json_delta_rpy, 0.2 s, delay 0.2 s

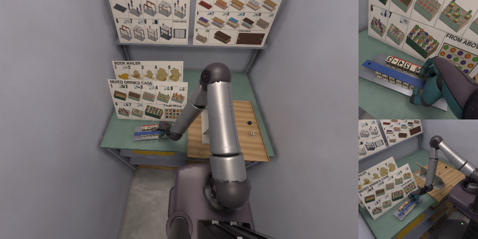R 409 313 56, -7 44 -90, 99 14 0, 20, tips 17 23 106, 17 71 108, 7 43 74, -10 40 66, -21 39 60. Base. Head 3 57. Camera 12 158 842, 54 3 -84, 5 -100 0

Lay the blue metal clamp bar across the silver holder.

{"arm": {"position": {"x": 4.0, "y": -30.1, "z": 0.0}, "rotation": {"roll": -7.5, "pitch": -1.1, "yaw": 0.2}}}
